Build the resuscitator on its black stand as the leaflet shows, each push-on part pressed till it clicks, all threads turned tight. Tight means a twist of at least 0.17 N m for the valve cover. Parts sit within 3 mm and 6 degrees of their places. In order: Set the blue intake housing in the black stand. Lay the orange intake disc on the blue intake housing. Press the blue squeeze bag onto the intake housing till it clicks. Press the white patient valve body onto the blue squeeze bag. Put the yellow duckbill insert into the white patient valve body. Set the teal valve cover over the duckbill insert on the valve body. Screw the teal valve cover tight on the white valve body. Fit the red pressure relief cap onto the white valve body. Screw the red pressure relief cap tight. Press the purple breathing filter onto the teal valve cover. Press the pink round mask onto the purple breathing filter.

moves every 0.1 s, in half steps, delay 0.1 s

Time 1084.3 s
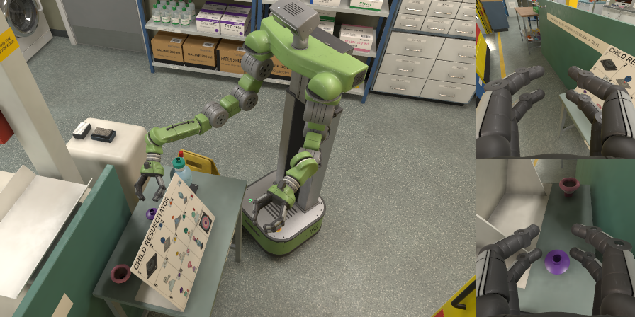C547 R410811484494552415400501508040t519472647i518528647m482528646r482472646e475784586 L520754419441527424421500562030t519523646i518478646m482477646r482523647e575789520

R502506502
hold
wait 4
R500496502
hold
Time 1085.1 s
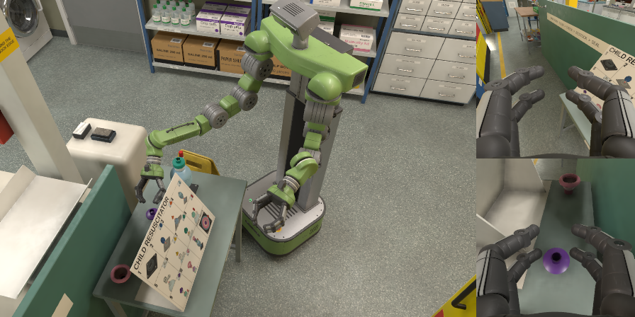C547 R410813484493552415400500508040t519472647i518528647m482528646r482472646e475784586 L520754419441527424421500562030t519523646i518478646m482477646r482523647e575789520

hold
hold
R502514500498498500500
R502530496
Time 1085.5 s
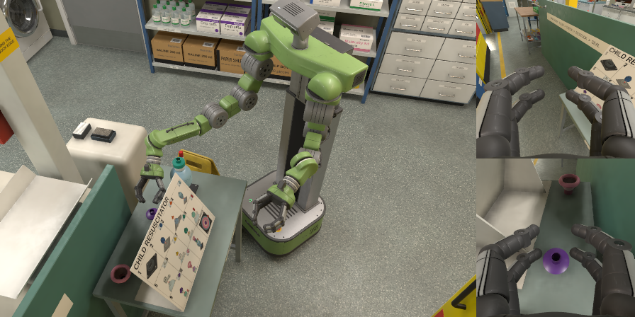C547 R410813484494552415400500507040t519472647i518528647m482528646r482472646e475785585 L520754419441527424421500562030t519523646i518478646m482477646r482523647e575789520

R502540494
R502542492t500503500i500497500m500498500r500502500
R502538494t500509500i500491500m500492500r500508500
R502532494t500512500i500488500m500488500r500511500
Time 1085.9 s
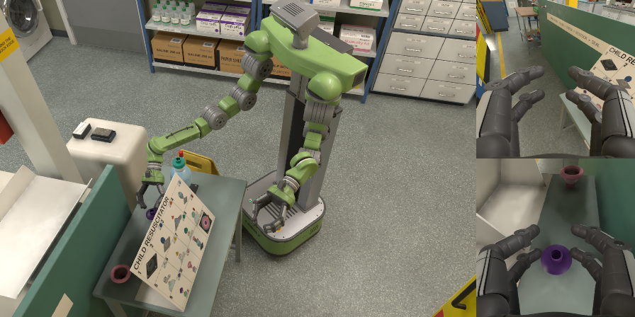C547 R410822482494552415400501507035t519475647i518526647m482526646r482474646e474786584 L520754419441528424421500562030t519523646i518478646m482477646r482523647e575789520

R502524496t500511500i500488500m500488500r500511500
R500514498t500503499i500495499m500496499r500504499
R500508500t500506498i500490497m500491497r500509497
R502506502t500509496i500486494m500486494r500515494
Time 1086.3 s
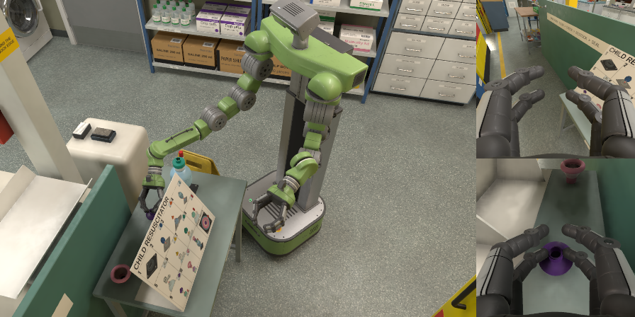C547 R410826481494552415400501507014t519485646i518515646m482517646r482482646e474787583 L520754419441527424421500562030t519523646i518478646m482477646r482523647e575789520

R502502502t500510496i500486494m500484494r500516494
hold
hold
Rt500496501i500505502m500495498r500506498
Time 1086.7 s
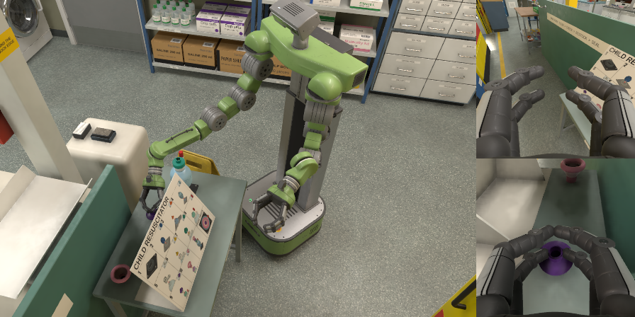C547 R410826481494552415400500507000t519492643i518505642m482516646r482483646e474787583 L520754419441527424421500562030t519523646i518478646m482477646r482523647e575789520

Rt500494502i500508503m500498499r500503499
Rt500495502
Rt500501500i500499500m500491497r500509497
Rt500507497i500491496m500485494r500515494
R502490502i500490495
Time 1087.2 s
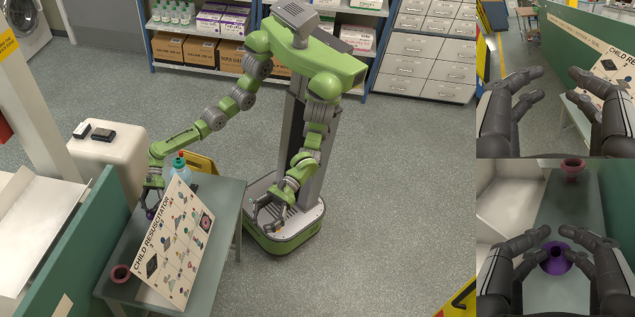C547 R410826481494552415400500507006t519488645i518510644m482516645r482483646e474787583 L520754419441527424421500562030t519523646i518478646m482477646r482523647e575789520

R502474502t500505498i500493497
R500448502t500500501i500500501m500490497r500511497
R502434502t500494503i500508504m500498500r500503500
R502452502
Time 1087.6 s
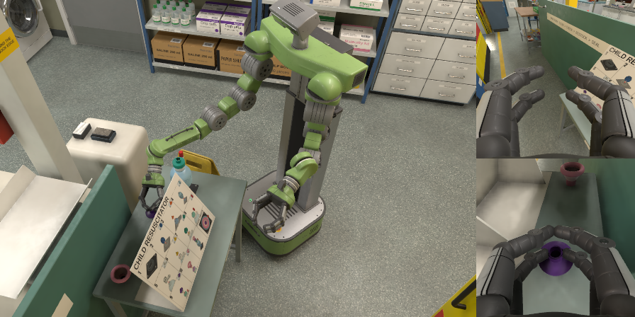C547 R410820481494552415400500507000t519492644i518506643m482516645r482483646e474785584 L520754419441528424421500562030t519523646i518478646m482477646r482523647e575789520

R502480502t500497501i500504501m500495499r500506498
Rt500505498i500494497m500488496r500512495
Rt500508496i500489495m500485494r500516493
Rt500507497i500491496r500515494
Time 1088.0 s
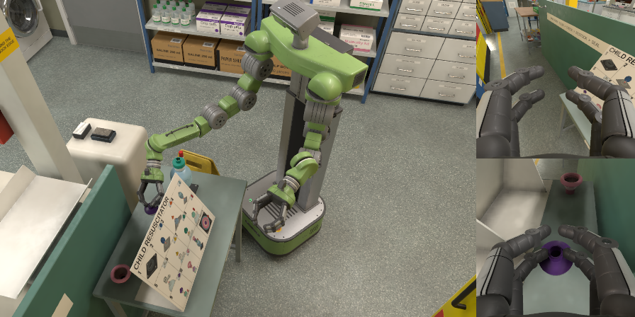C547 R410816481494552415400501507003t519490644i518508643m482516646r482483646e474784584 L520754419441527424421500562030t519523646i518478646m482477646r482523647e575789520

Rt500503499
Rt500499501i500501501m500491497r500510497
R500490502t500494502i500508503m500498499r500503499
R496470506500504500500m500498500
